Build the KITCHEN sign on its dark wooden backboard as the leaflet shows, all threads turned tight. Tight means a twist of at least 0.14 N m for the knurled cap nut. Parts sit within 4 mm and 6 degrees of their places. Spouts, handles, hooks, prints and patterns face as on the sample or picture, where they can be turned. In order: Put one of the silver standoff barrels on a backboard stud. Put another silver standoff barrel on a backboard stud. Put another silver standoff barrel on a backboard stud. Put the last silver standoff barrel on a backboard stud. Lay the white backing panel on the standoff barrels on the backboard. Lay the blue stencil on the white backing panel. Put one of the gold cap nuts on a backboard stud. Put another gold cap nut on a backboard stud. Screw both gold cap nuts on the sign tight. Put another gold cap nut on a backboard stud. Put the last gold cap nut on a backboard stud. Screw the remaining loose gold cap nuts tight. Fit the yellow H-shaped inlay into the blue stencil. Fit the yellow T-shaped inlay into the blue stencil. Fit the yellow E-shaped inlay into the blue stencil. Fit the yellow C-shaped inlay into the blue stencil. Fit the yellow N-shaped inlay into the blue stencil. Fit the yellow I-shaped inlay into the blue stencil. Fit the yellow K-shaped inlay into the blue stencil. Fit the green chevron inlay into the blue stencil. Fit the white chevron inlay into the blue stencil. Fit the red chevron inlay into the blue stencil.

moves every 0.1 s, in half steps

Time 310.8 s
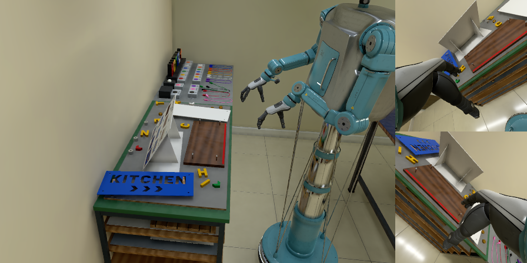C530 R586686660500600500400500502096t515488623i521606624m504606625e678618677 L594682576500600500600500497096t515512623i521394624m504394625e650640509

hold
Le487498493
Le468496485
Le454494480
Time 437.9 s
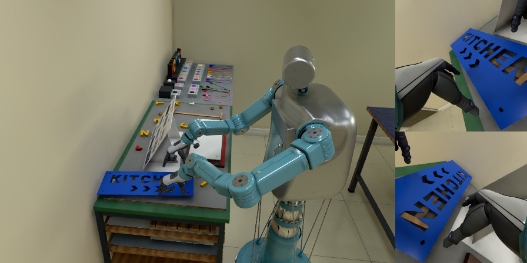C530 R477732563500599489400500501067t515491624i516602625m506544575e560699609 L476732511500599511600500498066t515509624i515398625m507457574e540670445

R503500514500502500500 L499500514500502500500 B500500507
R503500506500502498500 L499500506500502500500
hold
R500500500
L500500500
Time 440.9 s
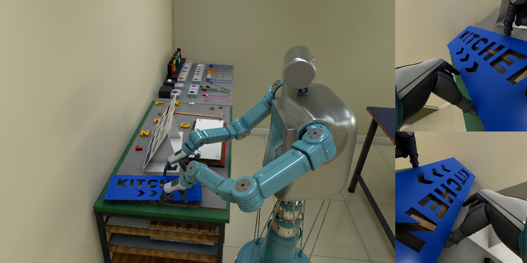C530 R478739552500600491400501502066t514492624i515602624m506544575e560701601 L477739507500600509600500500066t513508624i515397625m507457574e543674444

Rt511500500i504496501 L503500516
Ri504494502 Lt511499501
Ri504493502 Lt512500500
Ri504492503 Li503500500
Ri504491503
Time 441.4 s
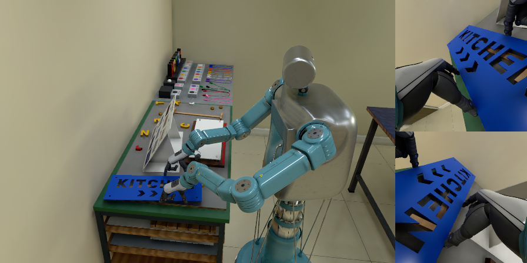C530 R478739552500600491400500502066t514490624i515599625m506544575e560701601 L477740507500600509600500499066t514509624i516398625m507457574e543674444

R505500486i504490502 Lt513499500
R505500489t511502501i504490502 L505498512
R506500497 L504498504
R507498505t510504501i503491502 L504496496t513499501
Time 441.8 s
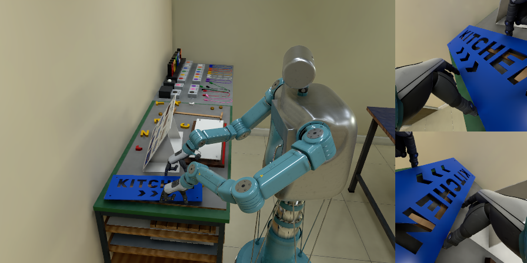C530 R478739553499600490400500502066t517489623i517595626m506544575e561702602 L478739507500600510600500499066t515509624i517398625m507457574e544674443

R507494509t508505501 L503494490i502501500
R503486508502500500500 L501486488504500500500i500502500
R496476504510502499500t504502500i499504500 L495476492512500499500t505499500i497500500
R478474498514502499500t502502500i497512498 L476474496514500501500t503500500
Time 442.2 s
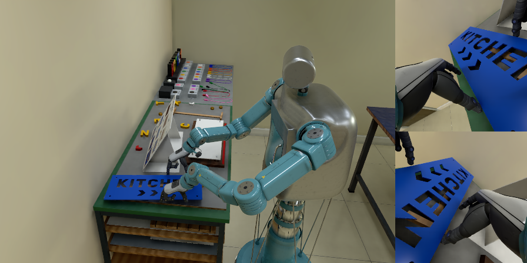C530 R479737555500600493400500502058t522494624i518589628m506544575e560701603 L478737505500599514600500498065t524507625i517399625m507457574e545673440

R445486497t500502500i497512497 L444486501
R436496498t499502500i498508498 L436496504t499501499
R460500502t498502500 L460498504t499501499
Rt498501500 Lt497502499
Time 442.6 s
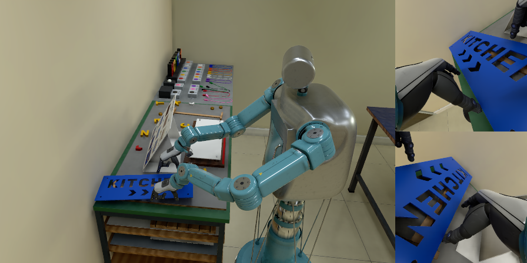C530 R469735555500600497400501502060t520496624i516599626m506544575e553695598 L468735505500599517600500498065t523507625i515398625m507457574e542671444

Rt497499500i500503499 L502498498500498500500t495502500
R500500500t496497500 Lt494501500
Rt497496500 Lt495500500
R490502501t498497500 L494504499t497499500e496494504
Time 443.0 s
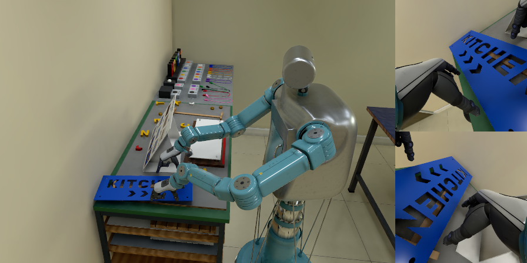C530 R469735555500600496400500502064t516493624i515600626m506544575e553696598 L467735505500598517600500499067t517509624i515398625m507457574e542671444

R474504500502498502500t499498500 L478506496502498500500e491494515
R462510500504496502500 L465512495504498500500
R464522499 L466522499
R474520498 L476522502
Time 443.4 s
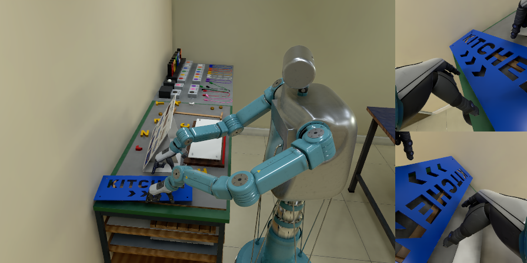C530 R462737555500600498400500500065t516491624i515600626m506544575e549692594 L462738504500598519600500499066t515509624i515398625m507457574e540671449

R488512499 L488512503
hold
hold
hold
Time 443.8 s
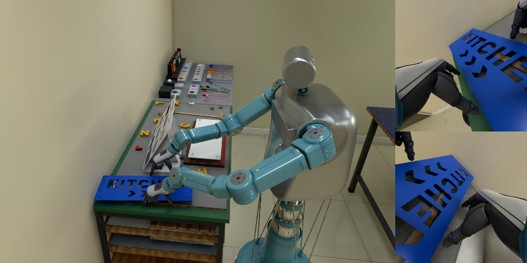C530 R461739554500600498400500500066t515491624i515600626m506544575e548691593 L460739505500598519600500499066t515509624i515398625m507457574e540672451

R494502497 L492502503
R487502493 L486504505
R489500487 L489502511
R495500484 L495500514
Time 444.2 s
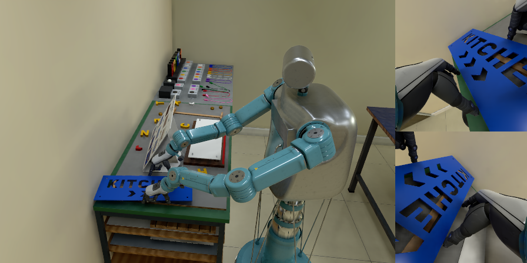C530 R459739553500600498400500500066t515491624i515600626m506544575e547689591 L458740506500598519600500499066t515509624i515398625m507457574e539672454

R499500484 L499500516
R500500482 L499500516
Ri501503499 L501500516
L501500514502500500500t504500500
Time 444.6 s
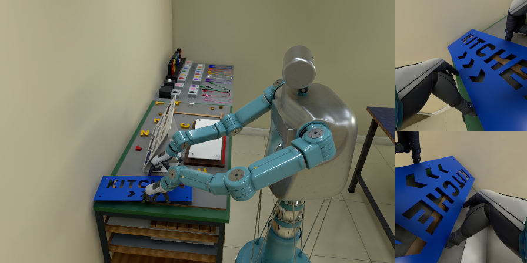C530 R459739552500600499400500501066t511491624i513600625m506544575e547689589 L458740507500598518600500500067t511509623i513398624m507457574e538672456

Rt505500500i503503499 Lt506500501
Rt506500500i504504499 Li504500501
Lt508499501
R503496490t507500501i504505499 L503496512
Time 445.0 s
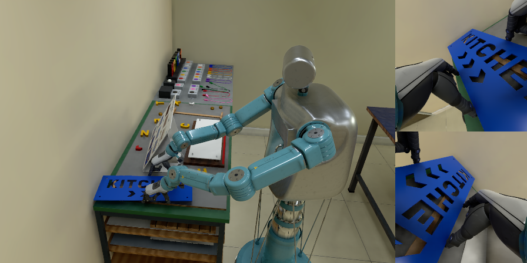C530 R459739552500600499400500501066t512491623i513600625m506544575e547689589 L458740507500598518600500501067t511509624i513398625m507457574e538672456

R505492489t508500501i505505499 L507492511t509499500i504500500
R515490489 L517490512t509499500i504500500
R529490489t509500500i505504499 L532488515t510499500i505499500
R541492490 L542492516
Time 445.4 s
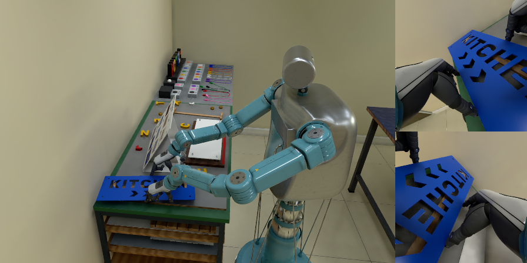C530 R463738552500600499400500501065t512492624i515602625m506544575e548691591 L462738507500598518600500501066t513509623i514400625m507457574e539672452

R545496490t510499500e525526526 L546496518
R537500489i504504499 L538502517t510497501i505497500
R521506488t510499500 L524506516t510495501
R509506487 L511506515i504497499
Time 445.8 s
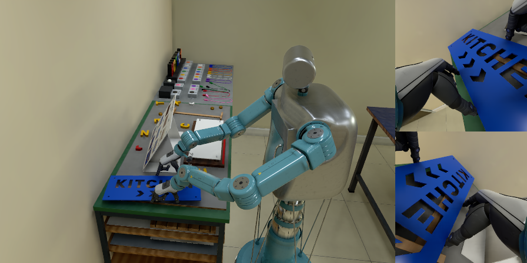C530 R469739552500600499400500501066t514492624i515602625m506544575e553695596 L468740507500598518600500501065t514507623i515397625m507457574e542674447

Rt510499499 Lt510497501i504499500
Rt510499499 Lt511498500
R503500486t510500499
Rt511500500 Li504501501
Rt512502500 Li503502501
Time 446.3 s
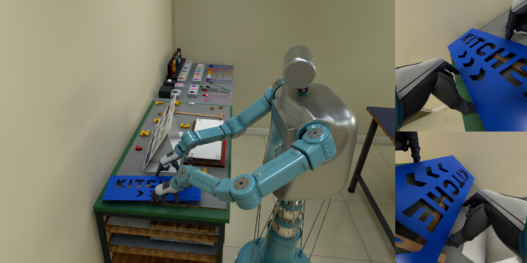C530 R469739552499600499400499501065t514493623i515603625m506544575e553695596 L468740507500598518600500500064t514505623i516395624m507457574e542674447

R503498490t513500500i504504498 L501498512t511501500i503502501
R502498498t513498500i505506498 L502498504t512503500i504499500
R503498508 L502498496i503499500e499494490
R501498514i503506497 L503498488i502498499e501492486
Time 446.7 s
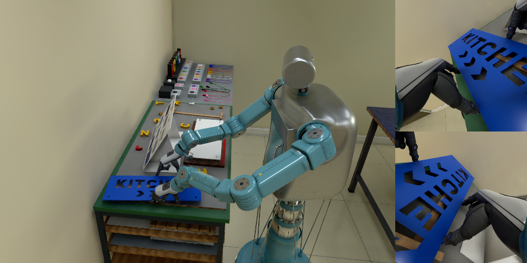C530 R469739554499600499400499500066t519493624i519604625m506544575e553696597 L468740506500598519600500500067t518508624i518395624m507457574e542673446

R501498512t507499499 L501498488t508501499
R501498506i497502499 Li498499499
Rt500500499i496501499 Lt502500499i497498499
Rt498500500 Lt499500500
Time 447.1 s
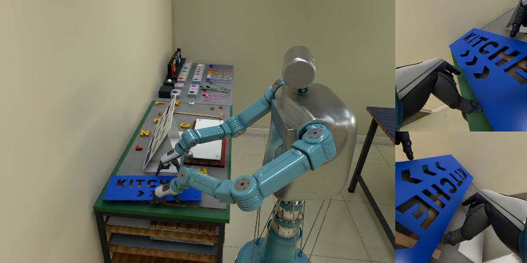C530 R469739555499600498400499500067t524492623i516604624m506544575e554696598 L468740504500598519600500500066t524508623i516397625m507457574e542673444

hold
Rt497500500i499503499
Rt494497500 Lt495503500
Rt494496500 Lt493504500
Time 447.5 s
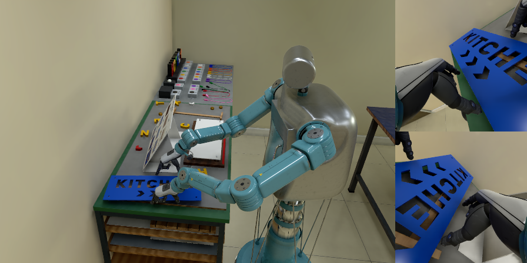C530 R469739555499600498400499500069t519490623i515605624m506544575e554696598 L468740505500598519600500500068t520510623i516396624m507457574e542673444

Rt495497500
hold
Lt499500500
hold
hold
hold
hold
hold
Rt500499500
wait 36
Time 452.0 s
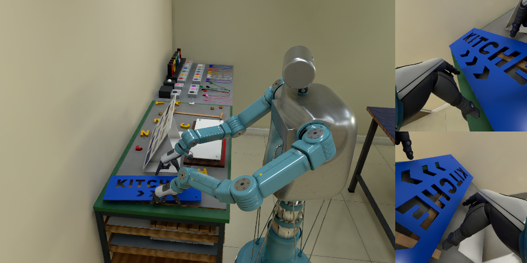C530 R469739555500600498400500500072t515487623i515606624m506544575e554696598 L468740504500598519600500500071t516512623i516396624m507457574e542673444

R497500506t500503501i500497501 L497500494t499497501i499502500
R493500509 L493498491
R483500508t500508502i500492502m500500498 L483498494
R476500500t500501500i500498501m500500499 L476500498i500497499
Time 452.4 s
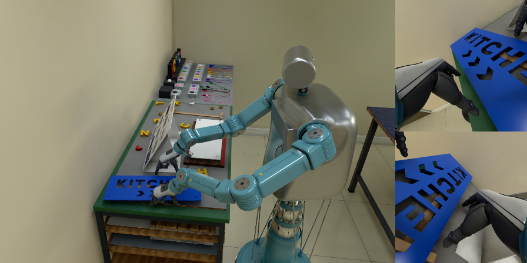C530 R467739557500600498400500500064t516493625i515600625m506544574e553695598 L466739503500598519600500500065t515509624i515402626m507457574e542672445

R482500498t499500500 L482500500t500499500
R492500499m500500501
R500500500500500500500i500501500
L500500502
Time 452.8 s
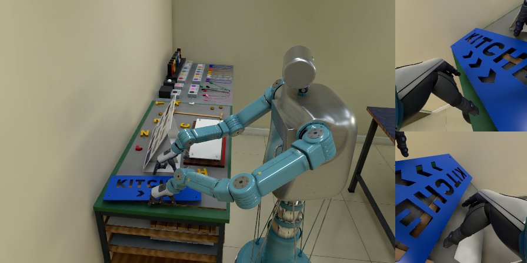C530 R465739556500600498400500500067t515491624i515602625m506544574e551694597 L465739503500598519600500500065t515508624i515401626m507457574e541672446

R500500500
R492500497 L490500505
R477500490 L477500510
R469498487 L469500513
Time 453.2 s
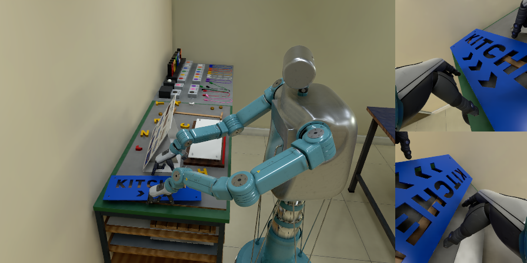C530 R462739555500600498400500500067t515491624i515602625m506544574e550692595 L462739505500598519600500500065t515509624i515401626m507457574e540672449

R471500489 L473500511
R483500490 L481500512
R493500487 L491500513
R499500486 L499500514
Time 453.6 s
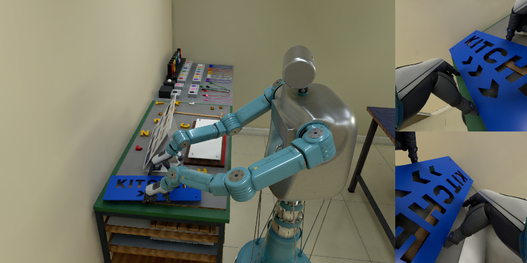C530 R459739553500600498400500500067t514491624i515602625m506544574e547689591 L458739507500598519600500500065t514509624i515401626m507457574e539672455

R499500484 L501500514
R501500484t502500500 L501500516i501496499
Rt504501501i502501500 Lt504500501
Li503496499
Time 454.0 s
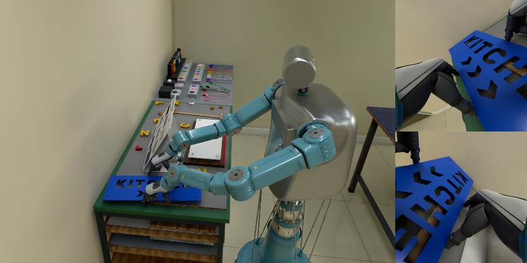C530 R459739552500600499400500501067t511491624i513602625m506544574e546688589 L458740508500598518600500501066t511509624i513399625m507457574e538672456

Rt507501501i504501500 L501500512t506500500i503496499
Lt507500500i504496499
R501496490t508500501 L503496512t508500500
R507478487i505501500 L509478509i504496499
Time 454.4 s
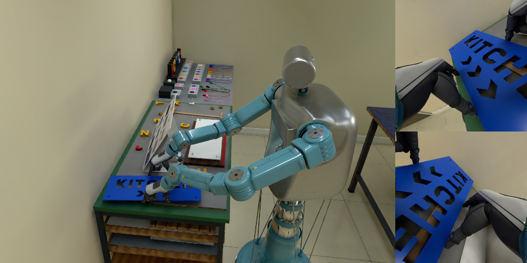C530 R459739552500600499400500501066t512491624i514601625m506544574e546688589 L458739507501598518600499501065t512508624i514399625m507457574e538672456

R517458484498496500500t509501501i505502500 L519458508502498502500t508501500i504496499
R530444481498492500500 L541442506502494502500t509501500i504495499e505476451
R544442480498486500500t509501501 L563442506502490500500
R548452481498478500500i504502500 L577454509502482500500t510500500i504495499
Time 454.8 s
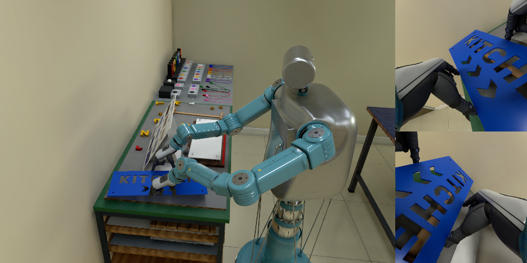C530 R465729551500600499400500495066t513492624i515602625m506544574e548691594 L468729506499598518600500507065t512507624i514397625m507457574e540668446

R545466482498472498500t510500500 L582466512502476500500t511500500i505496499
R541478482498470498500i505501500 L580474515502474502500t512499500i505497499
R538482480498470500500 L578480515504472502500t512498501e509508487
R540486478498470500500i505500501 L576484517504472502500e506508495
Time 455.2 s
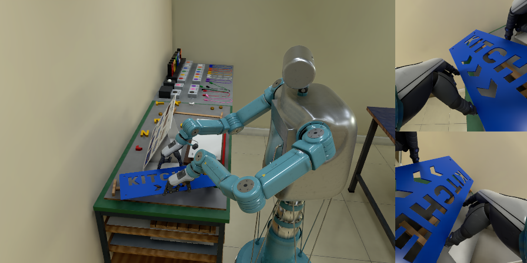C530 R473725550500600500403500475066t513493624i515603624m506544574e551693600 L484725506495598518596500527064t513507624i515398625m507457574e543670439

R540486478496470498500t510498500 L574484519502474500500t512498500
R542486476496470498500t511498500 L572482519502474500500i504496499
R542486476498470498500i504499501e504500522 L570482520502474502500t513498500
R538488476498474498500 L560484519502476502500
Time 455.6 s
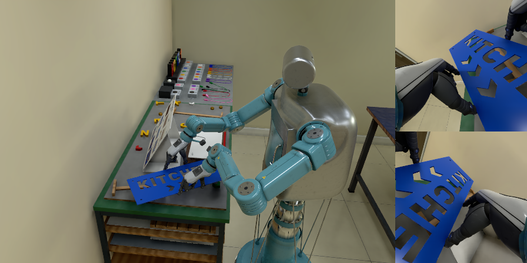C530 R479722548500600500410500457066t514492624i515602625m506544574e553694606 L499723508492598516590500544064t514506623i515398625m507457574e545673440

R532490477498478498500t512499500 L546486518502480502500
R522496480498486498500i505500501 L523490514t514499500
L505492512502496502500
R511500485 L497494512i504498499
Lt515500500
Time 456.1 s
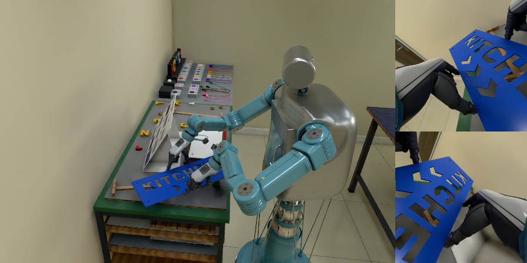C530 R482721547500600500413500451066t514491624i515602625m506544574e553694608 L504722508491598515587500550063t514505624i515398625m507457574e545675442

Rt512499499
Rt513499499 L495494511
hold
hold
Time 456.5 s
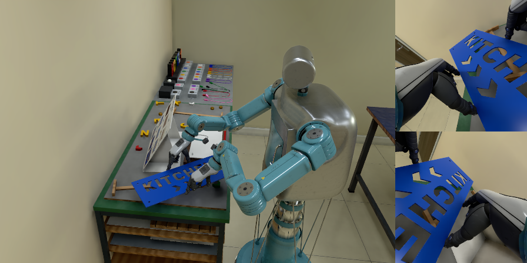C530 R482721547500600500413500451067t515491623i515601625m506544574e553694608 L504722508491598515586500550064t514507623i515399625m507457574e545675442

Rt513501500 B499497502
Ri505502500 Lt514498500 B496491505
Rt513502500 Li504496498 B493485508
Rt513502500 B491480510
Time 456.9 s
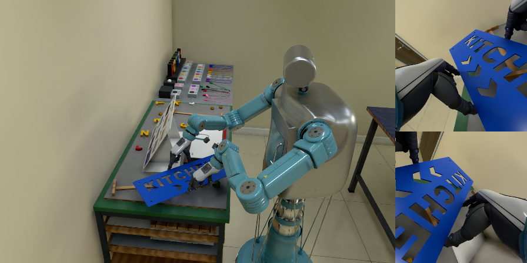C530 R483721550500600500414500449066t515492623i515603625m506544574e553694610 L506722511491598515586500552063t514506623i515398625m507457574e548675444

Rt513504501 Lt513499500i504496498 B489475513
Rt513504501 Li504495498 B487469516
Lt512499500 B484464519
Rt514503500 Li504495498 B482460522
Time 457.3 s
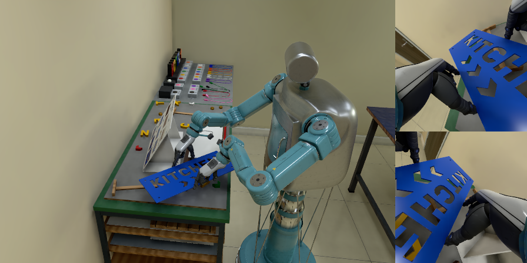C530 R489721557500600500417500445065t515494624i515604624m506544574e555694620 L514722519490598515583500556063t514505623i515397625m507457574e557675454

Ri505499501 Li504495498 B481455524
Rt514502500 Lt512500500 B479451526
Rt514503501i505498501 Lt512500500i504495498 B478447528
Lt511500500 B476444530
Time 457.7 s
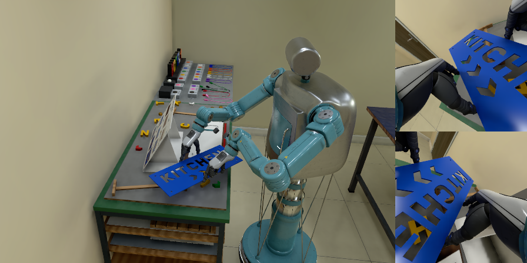C530 R496721568500600500422500438064t515494624i516604624m506544574e557694636 L524722533489598514578500563063t513505623i515396624m507457574e573675471

Ri504497501 Li504495498 B475441532
Rt514501500 Lt511500500 B474439533
Lt511500500 B474437534
B473435534
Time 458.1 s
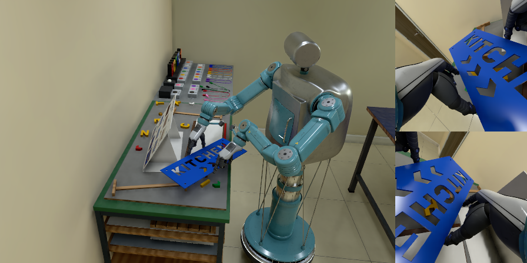C530 R504721583500600500428500430064t516494624i516603625m506544574e558694656 L536722550488598513571500571063t512505623i515396624m507457574e590675493

Lt511500501 B472433535
Ri504498501 Lt511500501 B472433536
Rt513502499 Lt511499501 B472433536
Rt512502500 Lt511500500 B472434535
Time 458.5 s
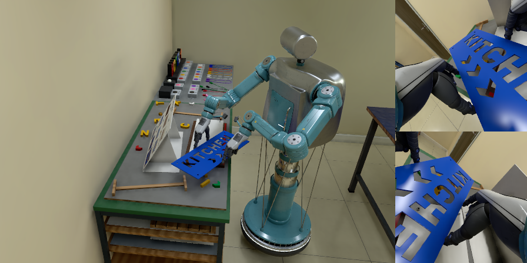C530 R511721600500600500436500423065t516493624i516602625m506544574e557694679 L546722571486598511563500578063t511504624i515396624m507457574e606675520

Ri503498501 B473435535
Rt511504501 B473436534
Rt511503501 B474437533
Rt511503500 B475440532
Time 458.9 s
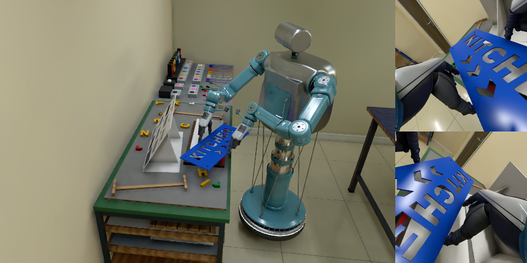C530 R516721617500600500445500417064t516494624i515602625m506544574e553694700 L553722592485598510554500584063t511504623i515396624m507457574e619675548

Rt511502500 Li505496498 B476443530
Rt510502500 Li505496498 B477446529
Ri504497501 Li505496498 B478450527
Li505496498 B480454525
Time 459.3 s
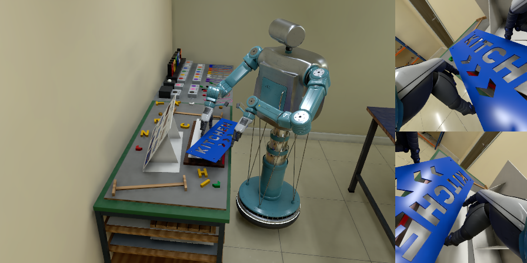C530 R519721631500600500452500412064t516493624i515602625m506544574e548694718 L558722609484598508547500588063t511504623i515396624m507457574e627675572

Rt509503501i504496501 Li505496498 B482458522
Ri504496501 Lt510500500i505496498 B484463520
Ri504494502 Li505496498 B486468517
Ri504492503 Li505496498 B488473514
